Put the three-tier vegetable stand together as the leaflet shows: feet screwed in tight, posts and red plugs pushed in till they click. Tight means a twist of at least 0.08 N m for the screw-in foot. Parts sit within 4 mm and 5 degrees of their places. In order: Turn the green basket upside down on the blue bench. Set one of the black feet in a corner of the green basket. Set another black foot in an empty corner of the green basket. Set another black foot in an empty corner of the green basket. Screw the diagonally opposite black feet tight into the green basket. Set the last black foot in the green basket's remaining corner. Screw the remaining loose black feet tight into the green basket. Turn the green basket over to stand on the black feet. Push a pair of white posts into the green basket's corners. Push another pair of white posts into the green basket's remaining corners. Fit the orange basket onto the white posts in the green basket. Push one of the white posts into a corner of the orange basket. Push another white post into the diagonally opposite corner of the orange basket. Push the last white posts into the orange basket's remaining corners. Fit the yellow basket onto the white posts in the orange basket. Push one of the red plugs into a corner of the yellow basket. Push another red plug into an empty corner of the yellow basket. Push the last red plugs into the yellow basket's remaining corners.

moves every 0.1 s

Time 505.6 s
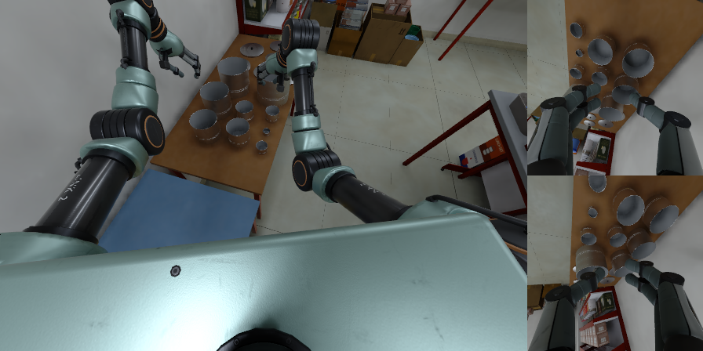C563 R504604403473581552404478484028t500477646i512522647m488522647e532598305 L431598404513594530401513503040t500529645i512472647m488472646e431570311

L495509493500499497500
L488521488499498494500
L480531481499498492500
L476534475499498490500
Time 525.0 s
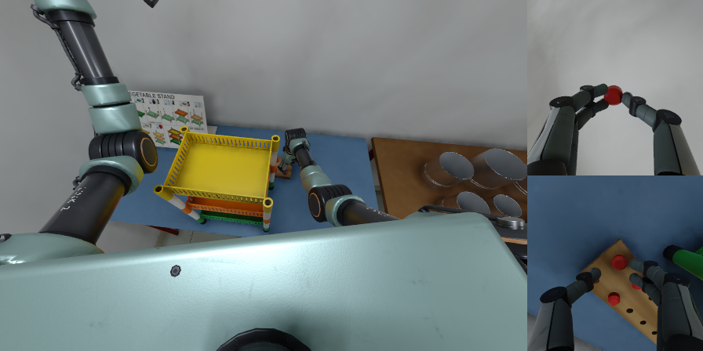C563 R530697365500600500425500433040t500471646i512528647m488528647e544615289 L461529393576515563449574544016t500517644i512482646m488484645e423581306

R494519496
R498515498501501500500t500505500i500496500m500495500
R500512499t500512500i500488500m500487500
R501510498t500512500i500488500
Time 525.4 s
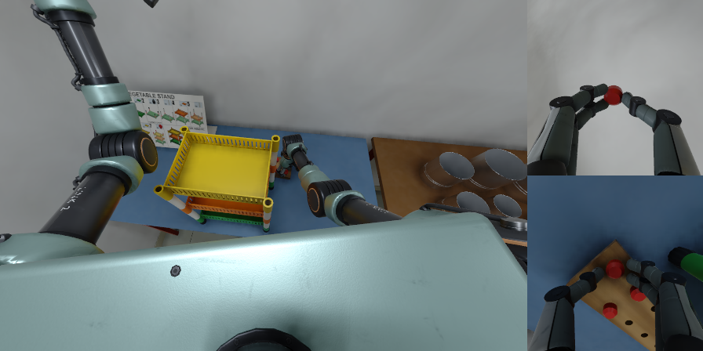C563 R528705364500600500425500434026t500478646i512521647m488521647e543613292 L461529393576515563449574544016t500517644i512482646m488484645e423581306

R501505499t500502500i500495500m500496500
Rt500508497i500495498m500494498
Rt500518492i500487495m500487495
Rt500527486i500480491m500480491
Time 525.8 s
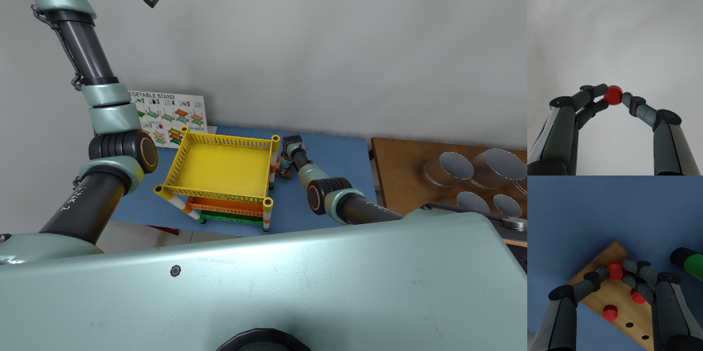C563 R528706364500600500425500434019t500482645i512518646m488517646e543612294 L461529393576515563449574544016t500517644i512482646m488484645e423581306

Rt500529484i500478490m500478490
Rt500530484i500476490m500477490
R500498498
R500489498t500529485
